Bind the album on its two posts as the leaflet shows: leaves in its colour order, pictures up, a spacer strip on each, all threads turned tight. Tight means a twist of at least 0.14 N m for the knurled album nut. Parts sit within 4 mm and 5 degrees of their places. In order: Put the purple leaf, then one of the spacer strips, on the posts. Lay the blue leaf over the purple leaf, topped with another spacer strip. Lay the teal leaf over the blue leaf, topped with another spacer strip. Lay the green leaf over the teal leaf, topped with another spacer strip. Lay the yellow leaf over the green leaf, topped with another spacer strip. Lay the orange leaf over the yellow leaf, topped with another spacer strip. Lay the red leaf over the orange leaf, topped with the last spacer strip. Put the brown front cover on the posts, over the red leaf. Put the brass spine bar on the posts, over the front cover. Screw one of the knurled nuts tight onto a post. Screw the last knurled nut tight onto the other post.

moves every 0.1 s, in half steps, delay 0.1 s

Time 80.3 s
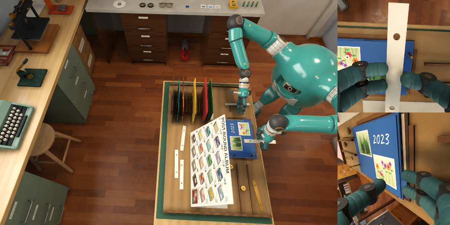C562 R616781409499558419504581558020t500481645i512518647m488519647e596707519 L624763349506600500495500400014t500516630i512486631m488485631e694699348

R501478523e505532559
R499492507494500500500e502512521
hold
hold
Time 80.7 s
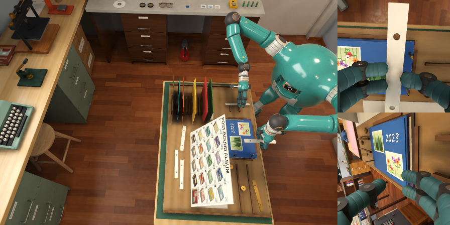C562 R616777413498550413503587550020t500481645i512518647m488518647e597711526 L624763349506600500495500400014t500516630i512486631m488485631e694699348

L496508499
L491516497
R500500500 L484524493499500501500m500504498
L480532489500498503500
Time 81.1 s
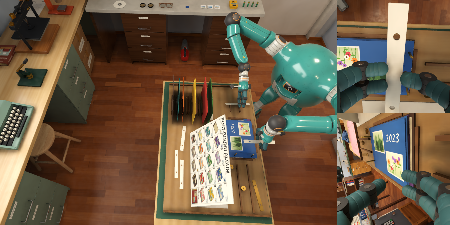C562 R616777413499550413503587550020t500481645i512518647m488518647e597711526 L622765348506600500495500400014t500516630i512486631m488485631e693701348

L476542488502498504500
L470550488500500506500
L468552487499500504500
L468550487499498504500
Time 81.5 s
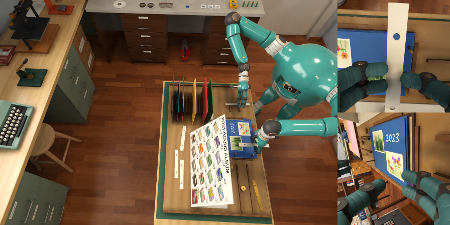C562 R616777413499550413503586550020t500481645i512518647m488518647e597711526 L617774346504600500496500400014t500516630i512486631m488485631e688707348

L474542490500498506500
L478534491
L484526493
L488518495499500501500
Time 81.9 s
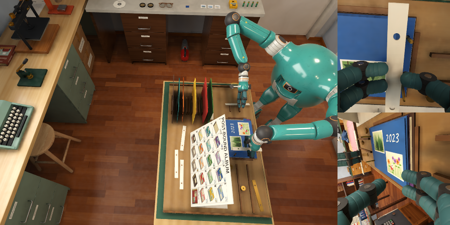C562 R616777413498550413503586550020t500481645i512518647m488518647e597711526 L611783344501600500497500400014t500516630i512486631m488485631e684713349

L494510497
hold
hold
hold
L500500492500500503500
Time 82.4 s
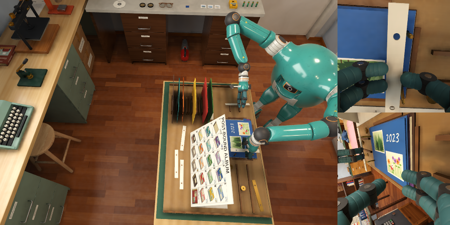C562 R616777413499550413503587550020t500481645i512518647m488518647e597711526 L610785343501600500497500400014t500516630i512486631m488485631e683714349

L499502483
L499506480
L498506482
L498508490500502500500
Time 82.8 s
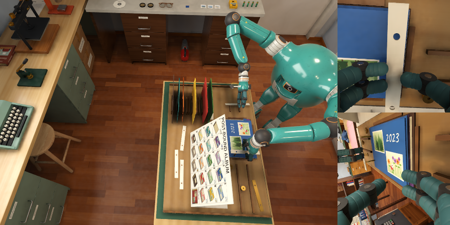C562 R616777413499550413503587550020t500481645i512518647m488518647e597711526 L610786340500600500497500400014t500516630i512486631m488485631e683715348

L498510496
L500512500
L500510500
L500506500
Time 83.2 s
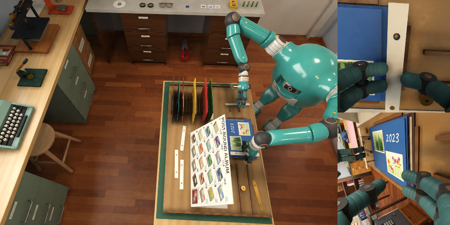C562 R616777414499550413503587550020t500481645i512518647m488518647e597711527 L610788339500600500496500400014t500516630i512486631m488485631e683716348

hold
hold
L500504500
L500510500
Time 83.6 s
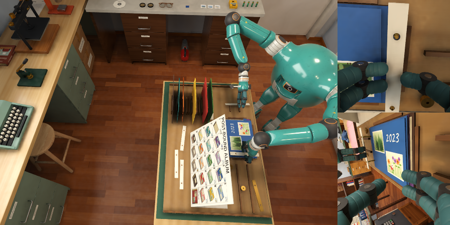C562 R616777414499550413503587550020t500481645i512518647m488518647e597711526 L610788339499600500496500400014t500516630i512486631m488485631e683716348

L500516500
L501520501
L501524501
L500528500
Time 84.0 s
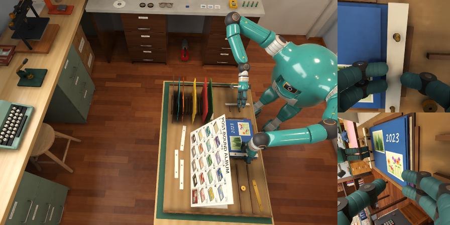C562 R616777414499550413503587550020t500481645i512518647m488518647e597711526 L610793339500600500496500400014t500516630i512486631m488486631e683718347

L499524499
L500518500t500497499i500503499m500503499
L500510500t500499500i500501500m500501500
Lt500501500i500499500m500499500
